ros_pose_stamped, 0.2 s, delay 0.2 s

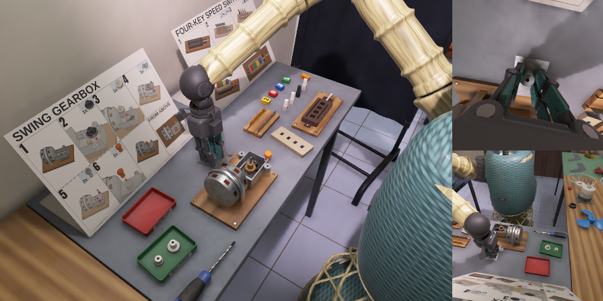R 632 101 31, -16 0 -99, -6 -100 1, 24. Camera 190 639 761, 41 -56 -72, -81 -59 0
pose: {position: {x: 0.6321, y: 0.1008, z: 0.0309}, orientation: {x: 0.996, y: -0.030, z: -0.079, w: 0.002}}
gripper: {position: 0.0244}

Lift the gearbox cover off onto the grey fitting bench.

pose: {position: {x: 0.6317, y: 0.1014, z: 0.0297}, orientation: {x: 0.996, y: -0.029, z: -0.079, w: 0.001}}
gripper: {position: 0.0406}
